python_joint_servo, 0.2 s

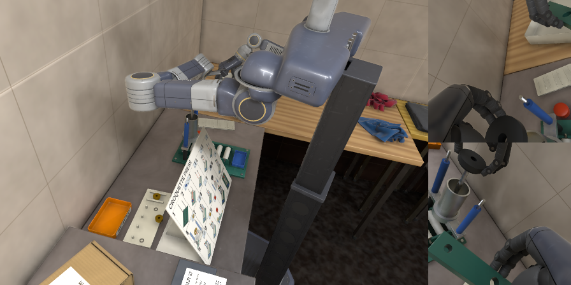R joints 89 58 -84 103 82 -71 -37, 422 -310 1078, 0 1 -100, 71 71 0, 25, tips 15 24 124, 23 64 125, 7 64 125, -10 43 56, -22 42 51. L joints 14 81 -98 98 49 -58 53, 452 -80 1089, 2 2 -100, -75 67 0, 52, tips 15 -12 124, 23 -79 125, 6 -79 125, -10 -42 56, -22 -41 51. Torso joints 755. Base. Camera -123 825 1744, 34 -69 -63, -85 -52 10
right.servo_j([1.555, 1.016, -1.470, 1.798, 1.426, -1.247, -0.647])
right.gripper.move(0.025)
right.move_thumb(0.015, 0.024, 0.124)
right.move_index(0.023, 0.064, 0.125)
right.move_middle(0.007, 0.064, 0.125)
right.move_ring(-0.010, 0.043, 0.056)
right.move_little(-0.022, 0.042, 0.051)
left.servo_j([0.252, 1.408, -1.718, 1.707, 0.861, -1.020, 0.922])
left.gripper.move(0.052)
left.move_thumb(0.015, -0.012, 0.124)
left.move_index(0.023, -0.079, 0.125)
left.move_middle(0.006, -0.079, 0.125)
left.move_ring(-0.010, -0.042, 0.056)
left.move_little(-0.022, -0.041, 0.051)
torso.move(0.755)
base.move(0.000, 0.000, 0.000)

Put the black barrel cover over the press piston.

right.servo_j([1.555, 1.017, -1.469, 1.798, 1.427, -1.248, -0.647])
right.gripper.move(0.010)
right.move_thumb(0.016, 0.042, 0.119)
right.move_index(0.022, 0.057, 0.123)
right.move_middle(0.006, 0.056, 0.121)
right.move_little(-0.022, 0.042, 0.050)
left.servo_j([0.250, 1.397, -1.724, 1.700, 0.848, -1.014, 0.923])
left.gripper.move(0.038)
left.move_thumb(0.016, -0.026, 0.123)
left.move_index(0.023, -0.072, 0.124)
left.move_middle(0.006, -0.070, 0.124)
left.move_little(-0.021, -0.041, 0.052)
